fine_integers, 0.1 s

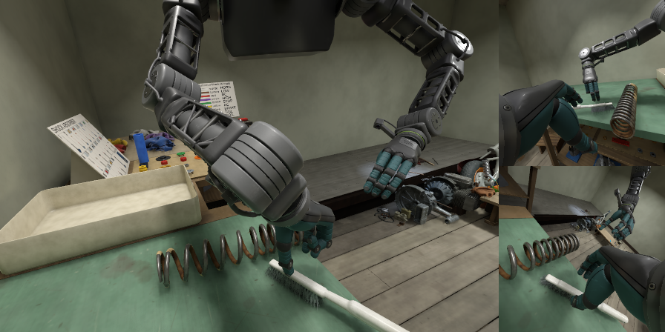R 507 -98 899, 0 -1 -100, -59 81 -1, 45, tips 15 17 125, 24 76 125, 6 77 125, -10 40 66. L 385 101 944, 11 -59 -80, -75 47 -45, 84, tips 15 3 125, 21 -96 125, 4 -96 125, -13 -97 122. Base. Camera 810 -206 1182, -93 11 -35, 14 99 -7
50700,-9793,89921,9723,-29823,124,4458,1518,1692,12461,2351,7639,12549,608,7661,12512,-1015,4005,6561,38471,10089,94441,12259,-25481,9131,8363,1490,256,12456,2082,-9610,12540,372,-9605,12536,-1273,-9669,12156,0,0,0

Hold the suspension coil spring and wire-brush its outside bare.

50638,-9713,89921,9710,-29827,111,4482,1534,1697,12464,2355,7707,12557,616,7711,12526,-1014,4005,6571,36427,12004,94356,12960,-23470,11543,8355,1497,246,12458,2077,-9625,12537,376,-9621,12537,-1269,-9686,12155,0,3,-1
